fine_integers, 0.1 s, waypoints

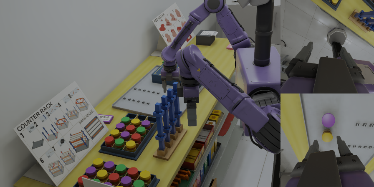R 438 -322 92, 0 0 -100, 99 -17 0, 63. L 332 302 347, 0 0 -100, -1 -100 0, 94. Base. Camera 327 1344 1035, 15 -86 -49, -99 -11 -11
43781,-32182,9219,-24022,-20205,-23,6253,33206,30165,34742,31403,-136,4,9400,0,0,0

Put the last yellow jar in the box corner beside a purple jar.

43777,-32211,6060,-24017,-20213,-20,6253,33222,30146,34758,31416,1,4,9400,1,0,1
